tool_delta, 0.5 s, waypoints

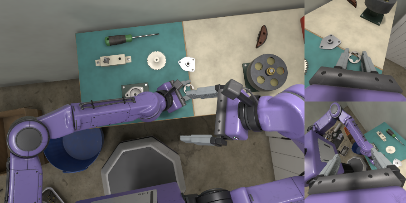R 83 571 19, -77 64 -2, 16 22 96, 94. L 128 905 129, 71 61 35, 45 -1 -89, 39. Camera 930, -1 100 9, 100 1 0

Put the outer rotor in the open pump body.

R500500500500500500500 L509500489501500499490
